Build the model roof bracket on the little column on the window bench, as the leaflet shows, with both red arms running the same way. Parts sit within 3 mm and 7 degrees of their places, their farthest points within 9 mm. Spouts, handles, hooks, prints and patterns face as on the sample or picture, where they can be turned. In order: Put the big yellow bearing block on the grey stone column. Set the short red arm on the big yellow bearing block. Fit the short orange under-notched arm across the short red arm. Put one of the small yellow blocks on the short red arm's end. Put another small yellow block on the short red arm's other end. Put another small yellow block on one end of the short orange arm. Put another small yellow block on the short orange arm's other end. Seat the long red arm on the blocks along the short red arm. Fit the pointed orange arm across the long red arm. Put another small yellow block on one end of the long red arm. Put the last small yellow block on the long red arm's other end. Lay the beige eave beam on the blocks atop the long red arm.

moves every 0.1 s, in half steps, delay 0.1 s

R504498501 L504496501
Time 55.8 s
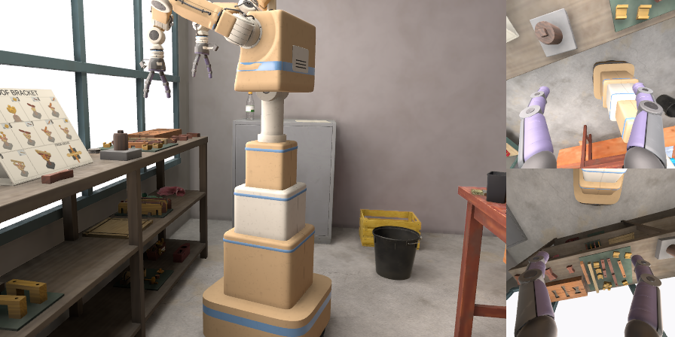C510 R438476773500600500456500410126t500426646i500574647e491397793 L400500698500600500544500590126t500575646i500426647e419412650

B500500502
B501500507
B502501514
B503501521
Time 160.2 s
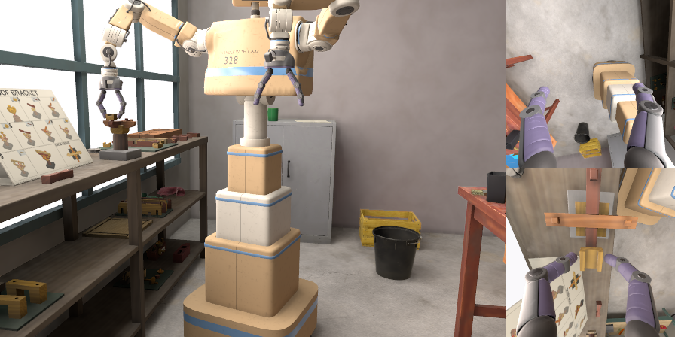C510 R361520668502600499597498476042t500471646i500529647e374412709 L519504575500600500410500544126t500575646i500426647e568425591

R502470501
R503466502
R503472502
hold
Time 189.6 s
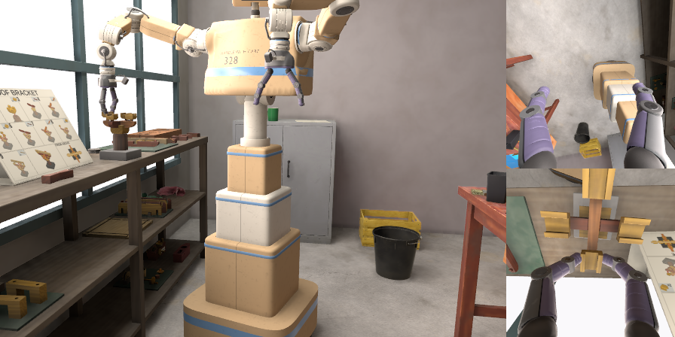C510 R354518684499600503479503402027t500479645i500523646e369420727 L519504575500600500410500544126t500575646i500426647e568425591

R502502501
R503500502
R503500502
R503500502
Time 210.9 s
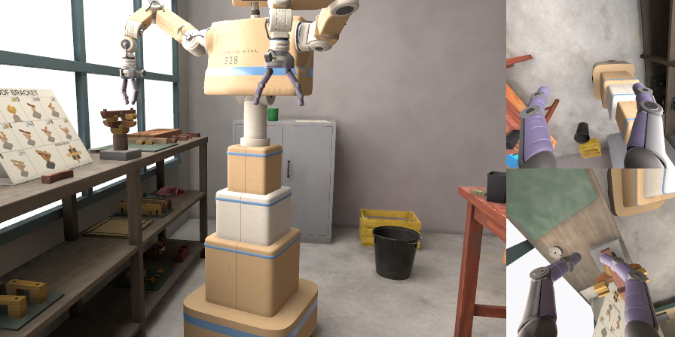C510 R366509717500600499572499431029t500477646i500522646e385405757 L519504575500600500410500544126t500575646i500426647e568425591

R512546627503538499500
R511546629503538499500t500501500
R511546626502538501500
R510546628502538501500t500501500i500499500
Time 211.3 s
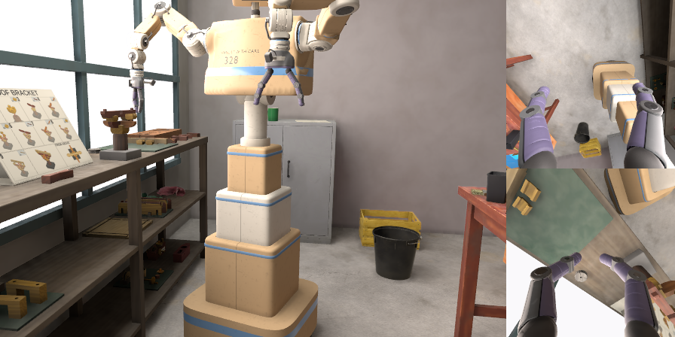C510 R368519743500600499551499414027t500478646i500522647e394406768 L519504575500600500410500544126t500575646i500426647e568425591

R511546629502538501500
R511544626503538499500
R512544625503538499500
R511546626500538500500
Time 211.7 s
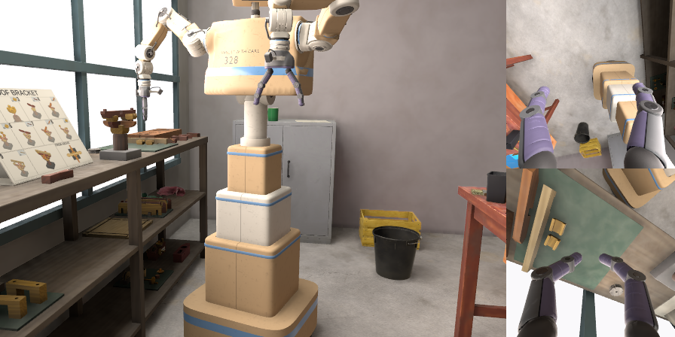C510 R370530773500600499523499403026t500478646i500521646e400412777 L519504575500600500410500544126t500575646i500426647e568425591

R512546625500536500500
R512544625502536501500
R511546622502536501500
R510544609502532501500
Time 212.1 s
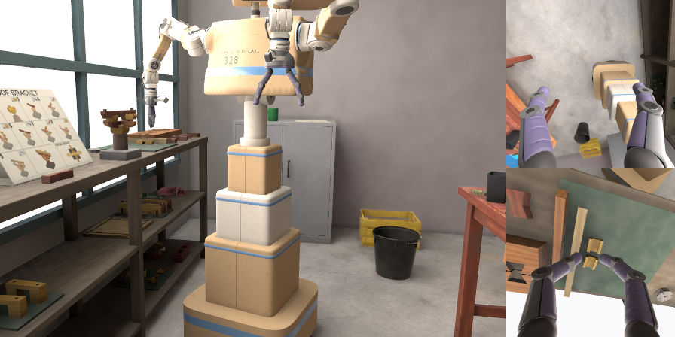C510 R371540798500600499497499400026t500479646i500521646e401423783 L519504575500600500410500544126t500575646i500426647e568425591

R509542585502526501500
R506534554503516499500e508556517
R504520527503508499500e506532509
Re502514504
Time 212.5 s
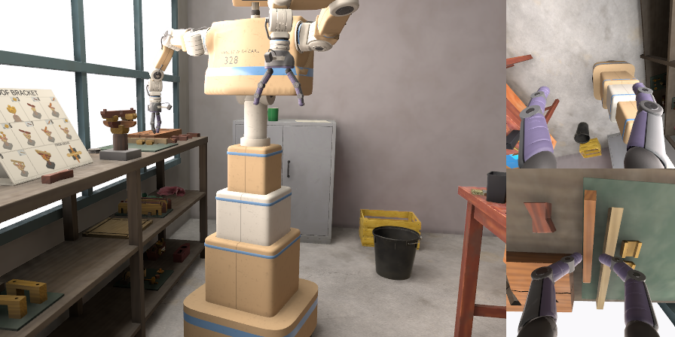C510 R372548810500600499484499401026t500479646i500521646e402433787 L519504575500600500410500544126t500575646i500426647e568425591

hold
hold
R501506503
R499516502
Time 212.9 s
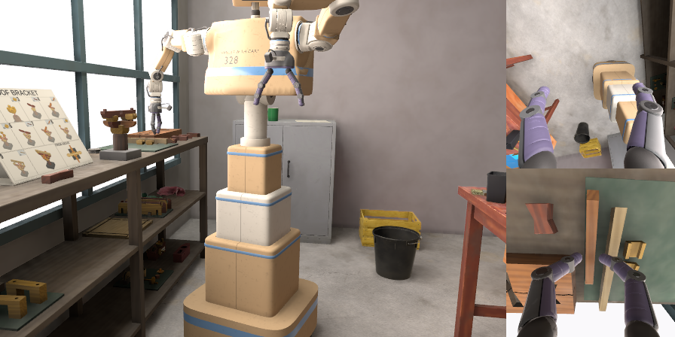C510 R372548811500600500483500401026t500479646i500521646e403434787 L519504575500600500410500544126t500575646i500426647e568425591

R499524502e506530506
R500526500e509536508
R502524501e507530507
R503518502e502522504
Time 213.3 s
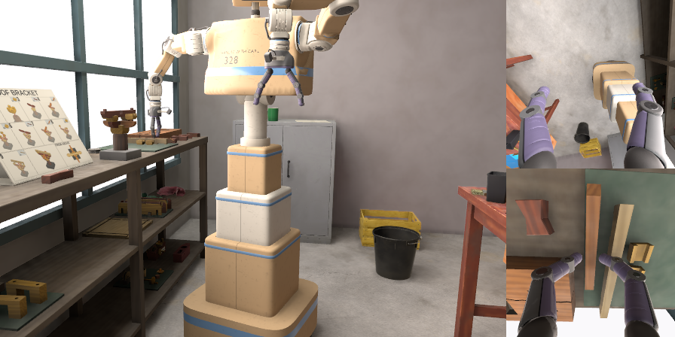C510 R372554811500600499484499401026t500479646i500521646e404442788 L519504575500600500410500544126t500575646i500426647e568425591

R502508501
hold
hold
hold
Rt500511500i500489500
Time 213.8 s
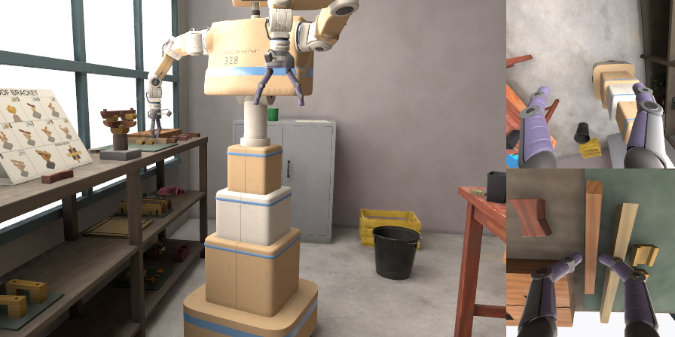C510 R372556811500600500483500401026t500479646i500521646e404443788 L519504575500600500410500544126t500575646i500426647e568425591

Rt500507498i500489497
Rt500503500i500496500
Rt500507497i500489496
Rt500521491i500473487
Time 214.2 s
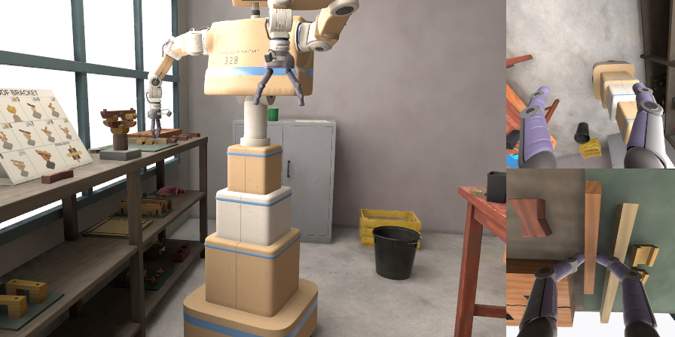C510 R372556811500600500484500401016t500483646i500516647e404443788 L519504575500600500410500544126t500575646i500426647e568425591

Rt500530483i500459473
R503486499t500531482i500457471
R502466497i500457470
R503444481t500529483e514454504
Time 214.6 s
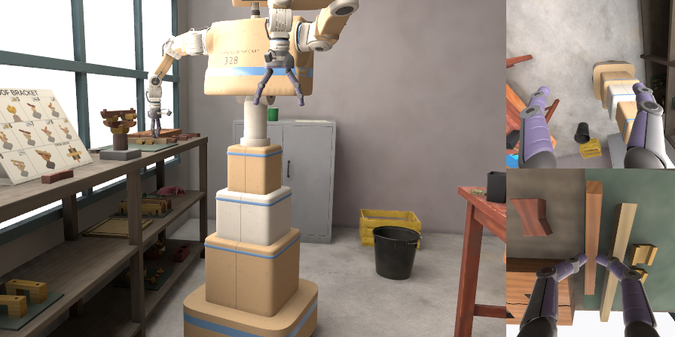C510 R372554811500600500484500401012t500486645i500515646e404442788 L519504575500600500410500544126t500575646i500426647e568425591

R501428455
R499428432499502502500
R499440418
R498454422
